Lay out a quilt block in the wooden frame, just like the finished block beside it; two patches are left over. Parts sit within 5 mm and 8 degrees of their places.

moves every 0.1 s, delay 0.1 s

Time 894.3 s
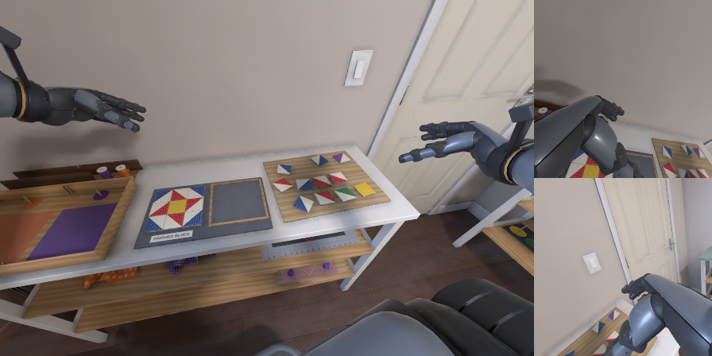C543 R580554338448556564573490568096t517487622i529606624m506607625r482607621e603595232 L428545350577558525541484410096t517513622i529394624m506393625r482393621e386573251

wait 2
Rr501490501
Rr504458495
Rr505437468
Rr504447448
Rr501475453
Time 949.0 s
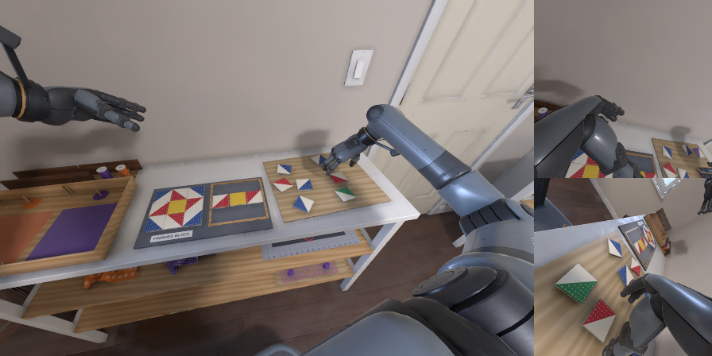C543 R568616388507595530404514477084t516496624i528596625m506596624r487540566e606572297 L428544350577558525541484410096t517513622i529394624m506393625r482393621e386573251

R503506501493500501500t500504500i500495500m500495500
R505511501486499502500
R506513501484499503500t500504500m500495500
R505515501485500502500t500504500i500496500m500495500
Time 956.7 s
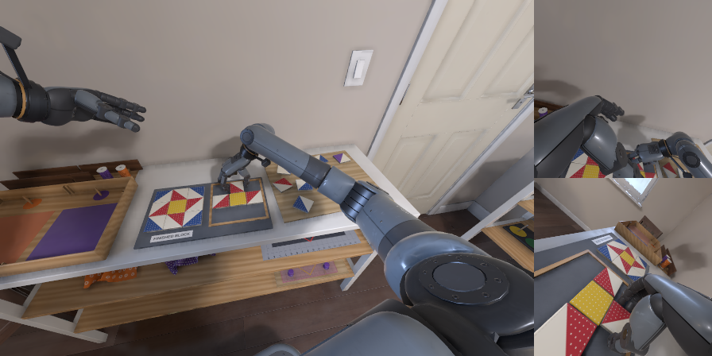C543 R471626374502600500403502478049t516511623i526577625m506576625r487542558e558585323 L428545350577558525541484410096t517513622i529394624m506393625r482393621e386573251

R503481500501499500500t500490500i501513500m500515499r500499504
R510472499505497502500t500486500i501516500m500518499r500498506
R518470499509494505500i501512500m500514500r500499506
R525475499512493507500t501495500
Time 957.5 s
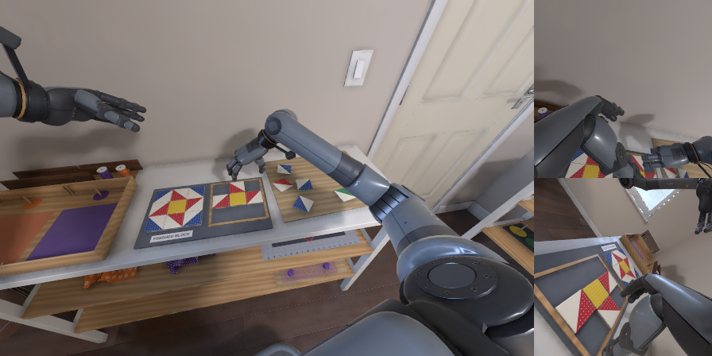C543 R485610375489597524407498465084t517496623i528596625m506596625r487540566e576583317 L428545350577558524541484410096t517513622i529394624m506393625r482393621e386573251

R549502503504489492500
R547506504501490491500
R541510504499492492500e515488496
R528514503499494495500
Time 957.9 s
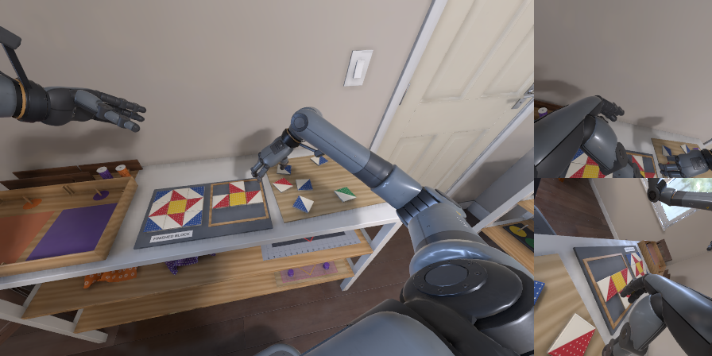C543 R506611377491595531413508451083t517497623i528596625m506597625r487540567e587580313 L428545350577558525541484410096t517513622i529394624m506393625r482393621e386573251

R515514501499496497500
R506509500
hold
hold
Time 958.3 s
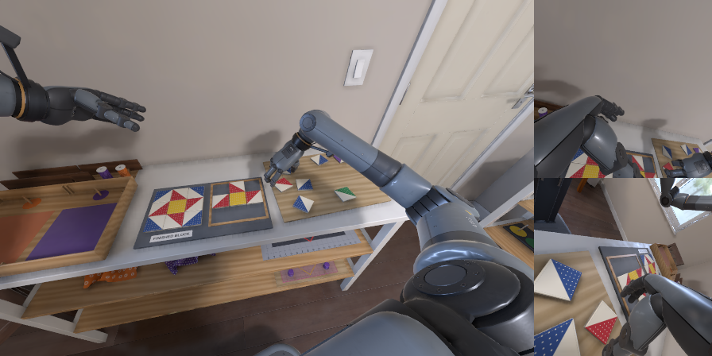C543 R514616377494595529417512445083t517497623i528596625m506597625r487540567e589578311 L428544350577558525541484410096t517513622i529394624m506393625r482393621e386573251

R500500500
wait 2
R502505502493500498500t500503500i500498500m500498500
R503510504487500497500t500506500i500496500m500496500
R503512505485500497500i500496500m500496500
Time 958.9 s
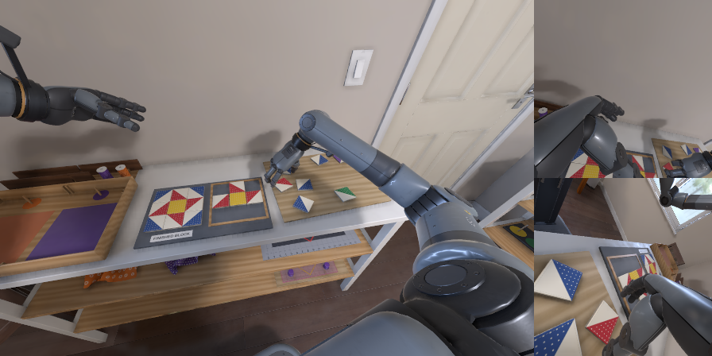C543 R515617377495597525417511444082t517498623i528596625m506596625r487540567e588578313 L428544351577558525541484410096t517513622i529394624m506393625r482393621e386573252

R503513504486499497500t500505500i500496500m500496500
R503514503489499497500t500505500i500496500m500495500
R502515502492500497500t500505500i500495500m500495500
R501512501t500505500i500495500m500495500
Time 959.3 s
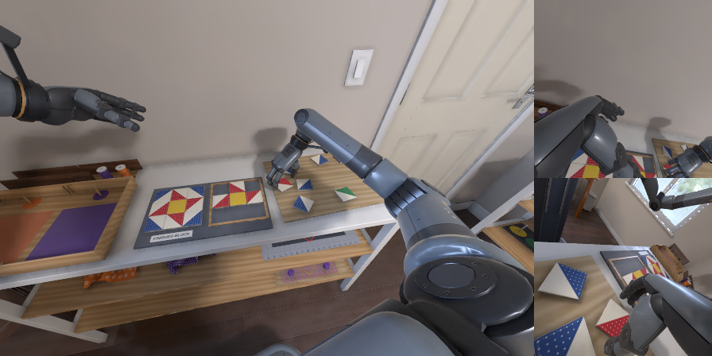C543 R516623378500600505418503442070t517504624i528590625m506591625r487540567e579578318 L428544350577558525541484410096t517513622i529394624m506393625r482393621e386573251

R500507500499500499500t500505500i500495500m500495500
R500504500t500505500i500495500m500495500
R501503500500500500500t500504500i500495500m500495500
Rt500504500i500495500m500495500
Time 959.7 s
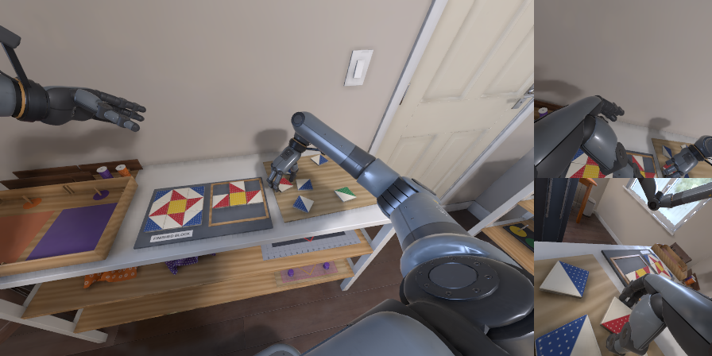C543 R516626379501600501418502442059t517510624i527586625m506586625r487540567e577579319 L428544350577558525541484410096t517513622i529394624m506393625r482393621e386573252

Rt500504500m500495500
Rt500499500i500495500m500499500
hold
Ri500495500
hold
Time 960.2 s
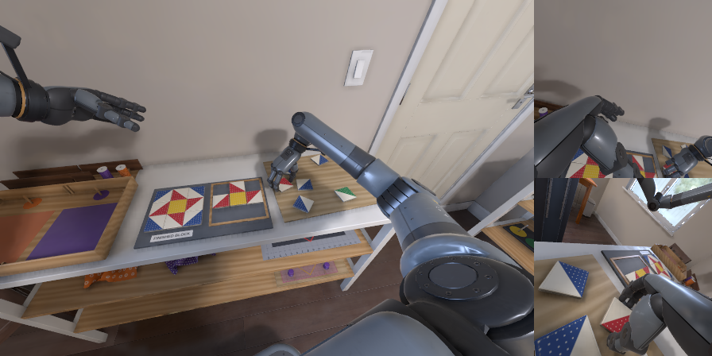C543 R516626379501600501418501442056t517511624i527583625m506583625r487540567e577579319 L428544351577558525541484410096t517513622i529394624m506393625r482393621e386573252

hold
R502502501
hold
Ri500495500
Rt500504500i500498500m500498499
Rt500507500i500497500m500496499r500500497
hold
R501500501t500506500i500495500r500500497
R500492500m500496500r500500497
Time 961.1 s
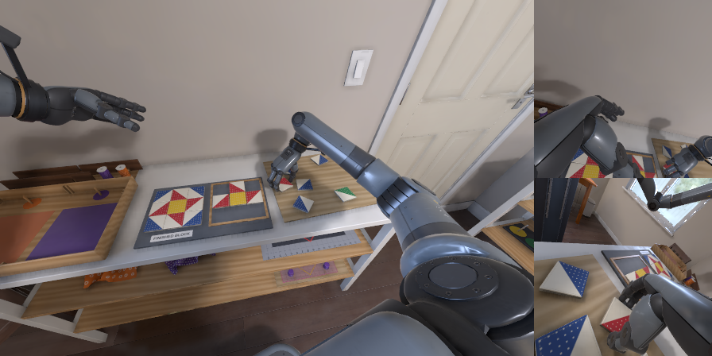C543 R516626379501600501418501442053t517513624i527583625m506582624r487540565e577579319 L428544350577558525541484410096t517513622i529394624m506393625r482393621e386573252

R498482500501501500500r500500497
R489471499504503501500t500506500m500496500r500500497
R478466497508506503500t500507499r500500497
R470472494511508506500
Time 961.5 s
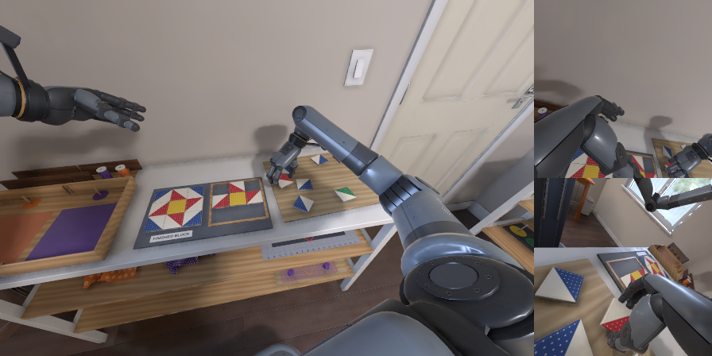C543 R514619378501600503417502444051t517513624i527581625m506581625r487540561e578577319 L428544350577558524541484410096t517513622i529394624m506393625r482393621e386573251

R467482491513508508500
R464491485513508510500i500496499m500496499r500501499
R463496478511508510500
R465499472502509508500
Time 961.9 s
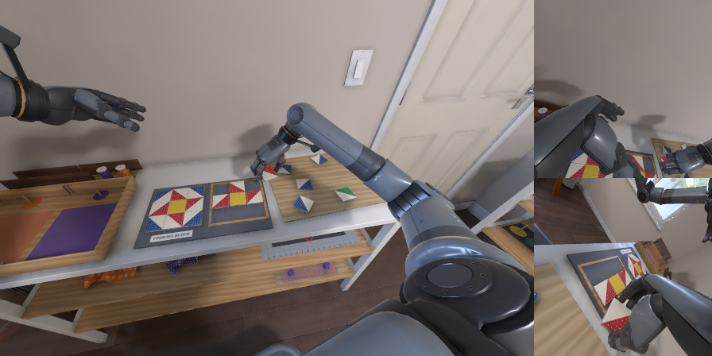C543 R499610375491597522411502455050t517514623i527580625m506581625r487541559e583580315 L428544350577558524541484410096t517513622i529394624m506393625r482393621e386573251

R467500469493509504500
R473502471487508499500
R479503475484506496500
R484506476483505495500
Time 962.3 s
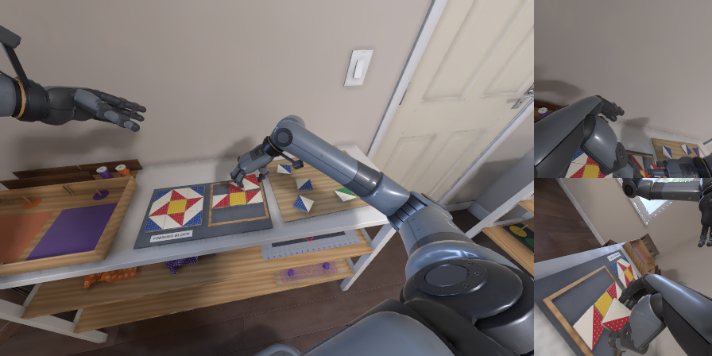C543 R485610363489598518405496468048t517515623i527579624m506580624r487541558e581584314 L428544350577558525541484410096t517513622i529394624m506393625r482393621e386573252

R486509475483506494500t501507500m500496500r500501499
R488513475485506493500
R489517477487505493500
R493519485492504495500
